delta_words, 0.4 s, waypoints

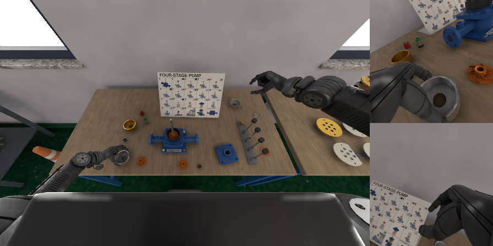R 279 345 396, -50 81 30, 0 -34 94, 18, tips 13 18 105, 13 61 106, 6 37 62, -9 34 56, -18 33 50. L -366 706 220, 33 94 -9, -26 0 -97, 81, tips 13 11 103, 20 -89 104, 5 -90 105, -8 -34 56, -18 -33 50. Base. Head 0 57. Camera 1538, 0 84 54, 100 0 0

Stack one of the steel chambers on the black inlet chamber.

R right 0t500500500i500500500m500500500r500501499l500500500 L down 3 tipaway 0 close 4t500495501i500508501m500505500r500500500l501500500 B500500500
